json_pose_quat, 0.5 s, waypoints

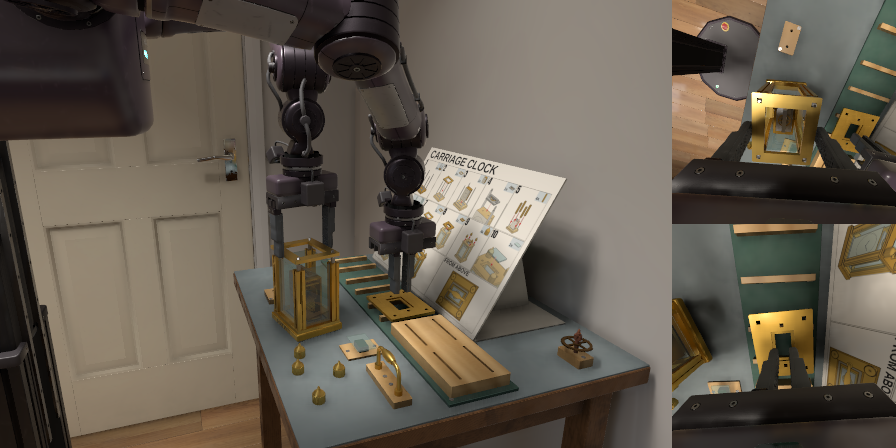R 535 -12 57, 0 0 -100, 100 6 0, 13. L 358 4 150, 0 -1 -100, 98 22 0, 81. Base. Camera 168 -739 411, 30 91 -28, 95 -32 0
{"right": {"position": [0.535, -0.012, 0.057], "rotation": [0.000, -0.687, -0.727, 0.001], "gripper": 0.013}, "left": {"position": [0.358, 0.004, 0.150], "rotation": [0.002, 0.624, 0.782, -0.004], "gripper": 0.081}, "base": [0.000, 0.000, 0.000]}

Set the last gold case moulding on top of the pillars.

{"right": {"position": [0.535, -0.011, 0.057]}, "left": {"position": [0.358, 0.004, 0.137], "gripper": 0.072}}
